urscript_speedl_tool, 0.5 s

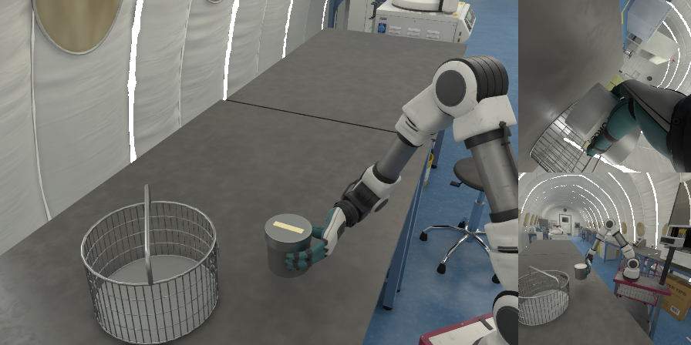R 77 712 872, -99 14 0, 3 21 -98, 96, tips 17 -6 125, 21 107 123, 5 104 126, -12 101 122. Camera 831, 0 51 86, 100 -1 0

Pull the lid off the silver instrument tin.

speedl(in_tool([0.114, -0.126, -0.111, 0.00, 0.00, 0.00]), a=5)
rq_move(38)
set_thumb([-0.002, -0.001, 0.000])
set_index([0.000, 0.000, 0.000])
set_middle([0.000, 0.000, 0.000])
set_ring([0.000, 0.000, 0.000])
